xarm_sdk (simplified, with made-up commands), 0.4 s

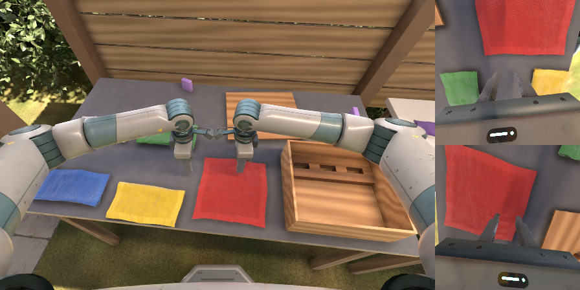R 534 -83 69, 1 0 -100, 100 1 1, 44. L 534 103 69, 1 1 -100, -100 0 -1, 45. Base. Head 0 54. Camera 126 -3 756, 58 0 -81, 0 -100 0
right.set_servo_cartesian([534.0, -82.8, 68.7, 179.5, -0.2, 90.3])
right.set_gripper_position(294)
left.set_servo_cartesian([533.5, 103.0, 69.2, -179.6, 0.3, -89.9])
left.set_gripper_position(301)
base.move(0.0, 0.0, 0.0)
head.move(0.0, 54.3)

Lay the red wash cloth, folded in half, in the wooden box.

right.set_servo_cartesian([535.1, -81.9, 68.1, 179.6, 0.0, 90.3])
left.set_servo_cartesian([534.6, 103.9, 68.5, -179.7, 0.1, -89.9])
base.move(-68.3, -2.4, -6.5)
head.move(-0.1, 54.4)
